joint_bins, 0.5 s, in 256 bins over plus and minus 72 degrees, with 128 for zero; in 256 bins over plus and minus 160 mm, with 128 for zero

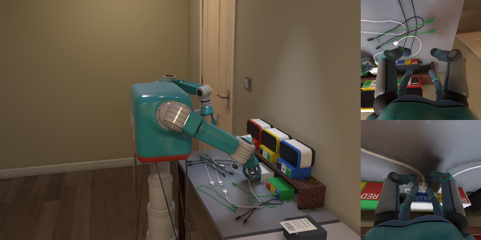R joints 59 15 -72 73 46 -73 20, 496 -25 26, 28 4 -96, 59 78 20, 29, tips 0 -20 121, 22 0 123, 0 23 124, -13 0 122. L joints 46 83 -48 134 79 -82 10, 352 330 217, 15 -1 -99, -61 78 -10, 55, tips 0 34 123, 34 0 123, 0 -34 123, -34 0 123. Torso joints 507. Base. Camera -229 -1583 816, 20 94 -27, 98 -21 -1

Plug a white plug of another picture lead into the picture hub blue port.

129 127 129 124 130 129 125 29 128 128 128 128 128 128 128 128 128 128 128 128 128 128 128 128 128 128 128 110 128 128 128 128 128 128 128 128 128 128 128 128 128 128 128 128
